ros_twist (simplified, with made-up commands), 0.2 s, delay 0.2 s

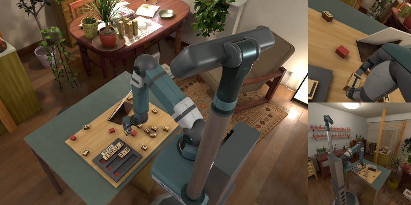R 509 -14 78, 0 18 -98, 95 -32 -6, 18, tips 15 24 125, 15 70 125, 6 44 69. Base. Camera -179 559 1247, 45 -53 -72, -75 -66 3

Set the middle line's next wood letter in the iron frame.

twist: {linear: {x: -0.123, y: 0.232, z: -0.005}, angular: {x: 0.00, y: 0.11, z: 0.62}}
gripper: {position: 0.003}
thumb: {thumb_x: 0.000, thumb_y: 0.000, thumb_z: 0.000}
index: {index_x: 0.000, index_y: 0.000, index_z: 0.000}
middle: {middle_x: 0.000, middle_y: 0.000, middle_z: 0.000}
cmd_vel: {linear: {x: 0.000, y: 0.000}, angular: {z: 0.00}}
